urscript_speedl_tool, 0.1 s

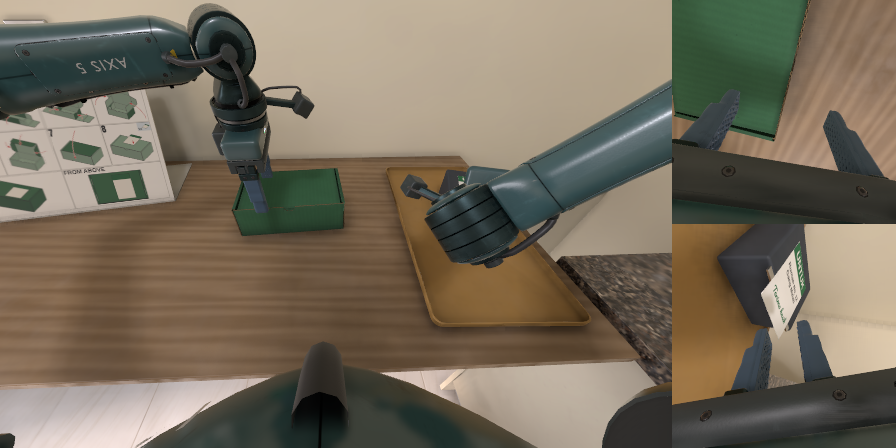R 244 243 309, 57 44 70, 13 -88 45, 26. L -128 239 352, -1 99 12, 10 12 -99, 82. Base. Camera 1260, 0 68 73, 100 0 0

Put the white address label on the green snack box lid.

speedl(in_tool([0.011, -0.035, 0.058, -0.17, 0.00, 0.07]), a=5) # right
rq_move(194) # right
speedl(in_tool([-0.023, -0.110, -0.013, 0.07, 0.18, -0.02]), a=5) # left
rq_move(65) # left
set_base([0.000, 0.000, 0.00])
